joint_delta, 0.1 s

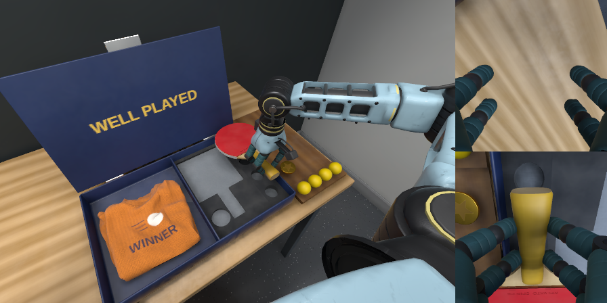R joints 79 80 -90 118 -97 81 129, 398 -334 907, 0 -1 -100, -1 100 -1, 23, tips 18 -19 130, 19 20 131, -19 18 131, -19 -16 131. L joints 84 75 -80 123 91 -94 18, 396 286 991, 0 0 -100, -87 50 0, 69, tips 19 43 131, 19 -42 131, -19 -43 131, -19 43 131. Torso joints 706. Base. Head -32 49. Camera 120 -41 1403, 56 -35 -75, -52 -85 0

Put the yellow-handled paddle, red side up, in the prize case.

R517438480528489503590485t500526487i500459473m500460473r500541471 L500501500500500501500501t500500500i500500500m500500500r500500500 B500500500 E501500
